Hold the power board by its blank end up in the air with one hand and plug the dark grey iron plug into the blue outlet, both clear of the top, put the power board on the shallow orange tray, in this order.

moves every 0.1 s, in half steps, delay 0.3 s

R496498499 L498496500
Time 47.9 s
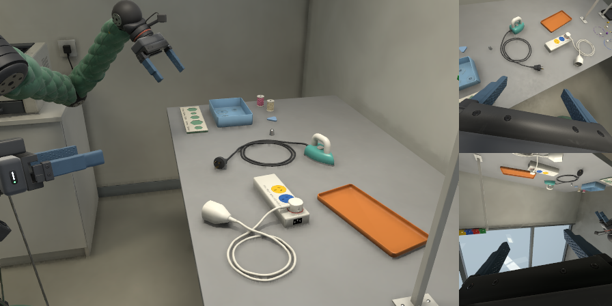C527 R440570387577507563438530573110e349680337 L452583543560575472458500409110e340620617

hold
L499500496502502500500
L504504493502504500500e510502500
L509508490504508501500e519506498
L513512487506510499500e526506496
L519518482508514500500e530504497
L522522476510516500500e540504495
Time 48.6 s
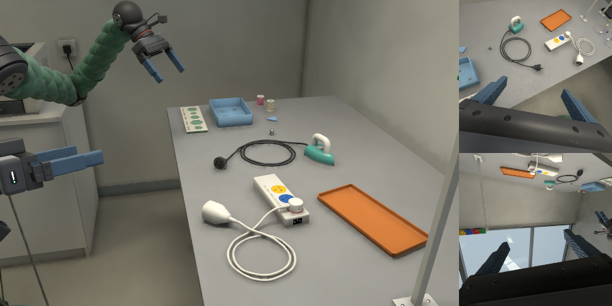C527 R440570387577507563438530573110e349680337 L452584543559576472456501410110e342621617

L525524473514518503500e548504499
L526528469516522502500e552504496
L529530466516524502500e555504494
L531532464518526502500e559504493
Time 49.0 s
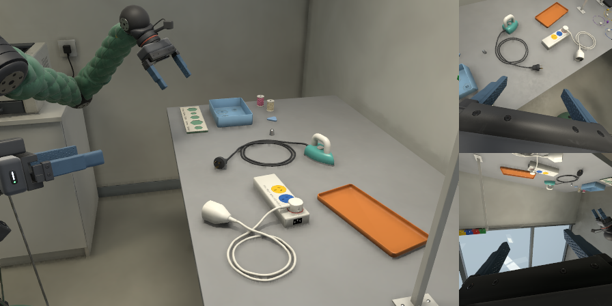C527 R440570387577507563438530573110e349680337 L457589539556578471447506415110e350622616

L532536460520528503500e561498494
L532538460520530503500e561496494
L530538460522532501500e561494492
L530540460526534502500e566492491
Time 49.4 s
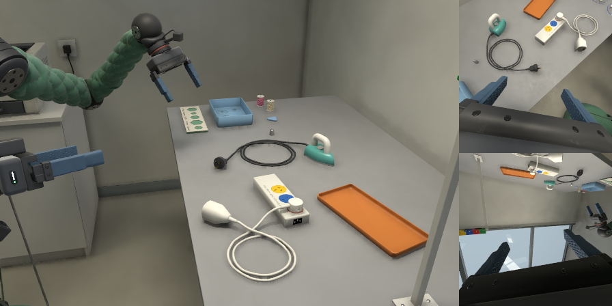C527 R440570387577507563438530573110e349680337 L464597532549583472432515428110e362623615

L528540459526534502500e566486491
L527540463526534502500e561484492
L526540467528534503500e561482492
L523538471528534503500e560478491
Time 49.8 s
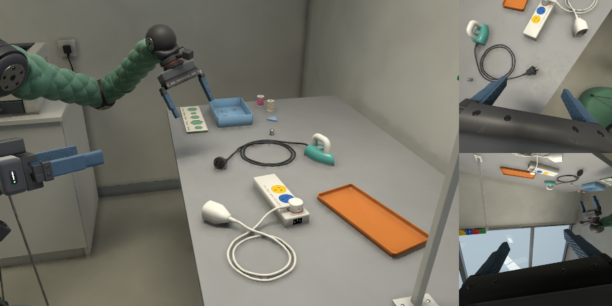C527 R440570387577507563438530573110e349680337 L471606523541588476417525450110e375621613

L520538476528532504500e555476492
L519538482528532504500e551474493
L516536483528532504500e549472493
L515532489526528504500e543474494
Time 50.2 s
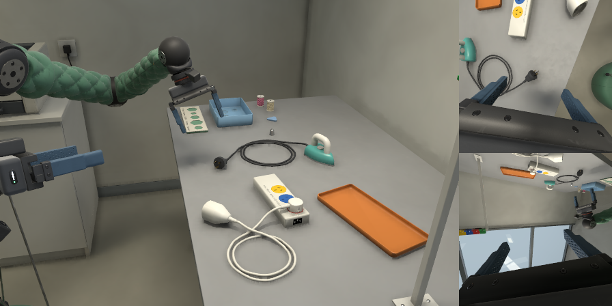C527 R440570387577507563438529573110e349680337 L477615516534593485407530477110e387616612

L514530495526526504500e538474495
L510528500524524504500e534474496
L509526504523524505500e531474497
L507522506521522505500e528478494
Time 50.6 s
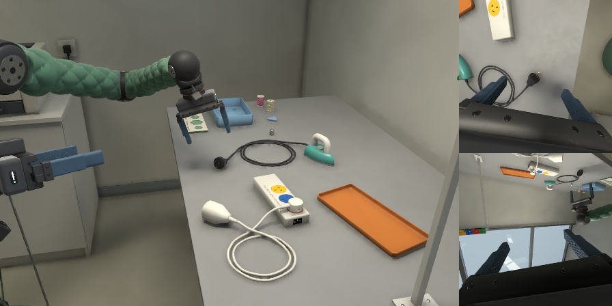C527 R440570387577507563438529573110e349680337 L481623514529596498404529504110e396611610

L507518506519518505500
L504516507516514504500
L503512507514512503500
L501508506512510503500
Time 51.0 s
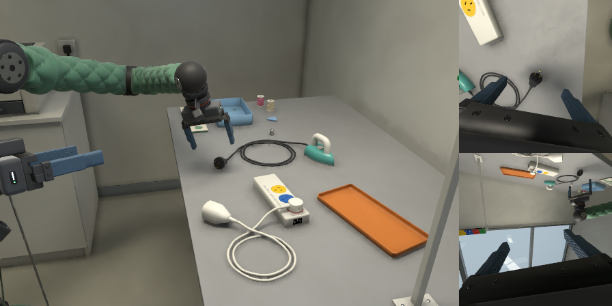C527 R440570387577507563438530573110e349680337 L484629514526596509406523524110e401605610

L501504504508506502500
L500502502504504501500
hold
hold
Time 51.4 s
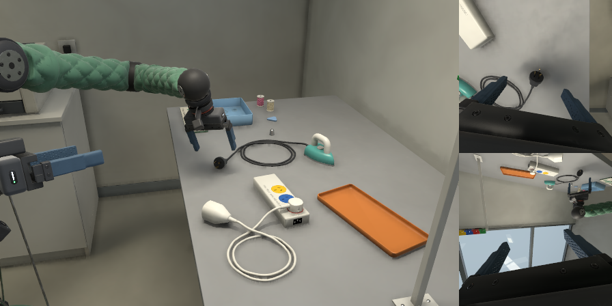C527 R440570387577507563438530573110e349680337 L485632516524596517408517534110e404602610

hold
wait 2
L496492499
hold
hold
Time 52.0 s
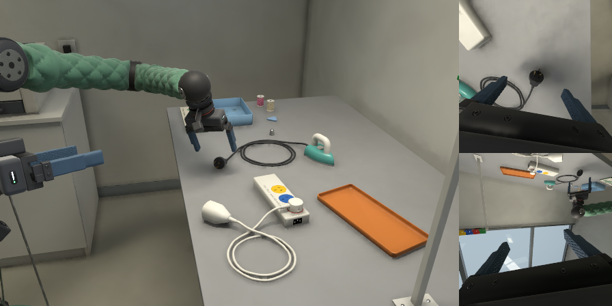C527 R440570387577507563438530573110e349680337 L485633516524596517408517535110e404602610

hold
L500510502500500500460e503478505
L503522505500500500460e504460511
L504534509500500500460e501474506
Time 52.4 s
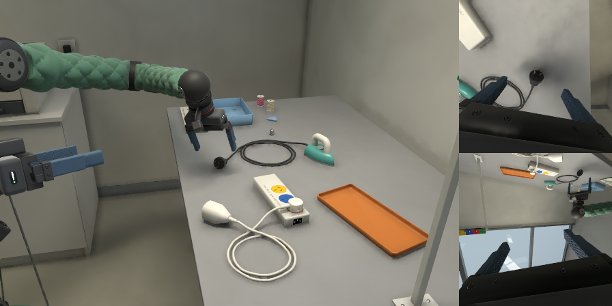C527 R440570387577507563438530573110e349680337 L485632516524596517408517535110e404602610

L506540508500500500463
L506540508
L504534507
L503526505
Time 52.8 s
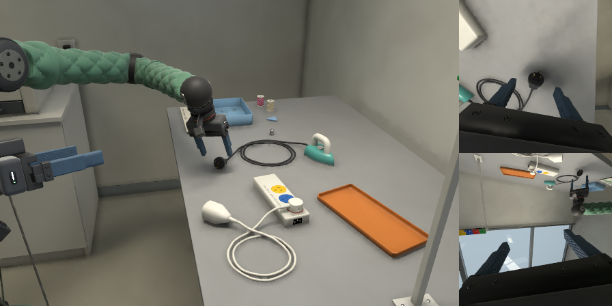C527 R440570387577507563438530573110e349680337 L486640517524596517408517535060e403596612

L501516502500502498500
L500508502
hold
hold
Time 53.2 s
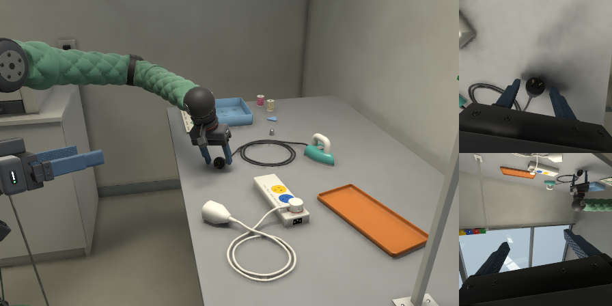C527 R440570387577507563438530573110e349680337 L487646518524596517408517536060e402598612

R503506505495500503460 L498496500500500500460
R508514510488498505460 L498496500500500500460
R513524515481498510460 L498496500500500500460
R516530518476498513473 L498496500500500500460
R521536523474498514500 L498496500500500500490
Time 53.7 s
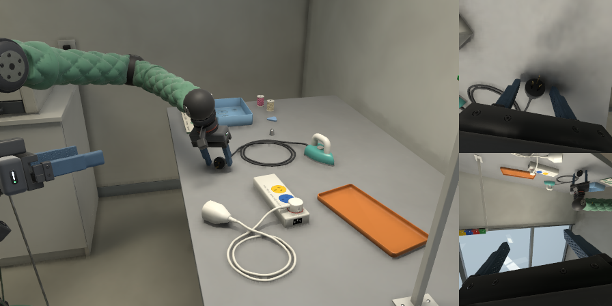C527 R441571388577510563437530572097e350679335 L488646519524595517408517536054e402597612

R523540526472496516500 L498496500500500500490
R522544528469496517500e544464471 L498496500500500500490
R521540525469496517500e547464476 L496494499
R521540525469498517500 L495482495500498500500
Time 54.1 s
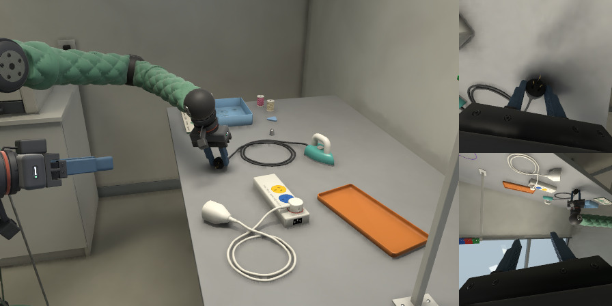C527 R446578392574527561433536565059e356673328 L488646519524595517408517536036e402598612

R521540523469498517500 L495468486
R521540523469496517500 L495460470500496498500
R519538523471496518500 L493458453500492498500e540550462
R518536521474498516500 L490472438500490500500e549566448
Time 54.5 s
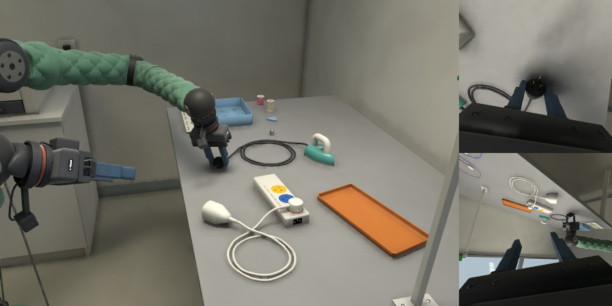C527 R451588398568550554427541555059e365665322 L487645518524596517408517535036e403598612

R518534521474498514500e542458485 L488486429500490500500e555566439
R517534523474496514500e545440467 L486496419500488500500e558576427
R519534523472496516500e549424456 L486496412500486500500e562576418
R519536523469496517500e555416459 L485498406500486500500e570546422
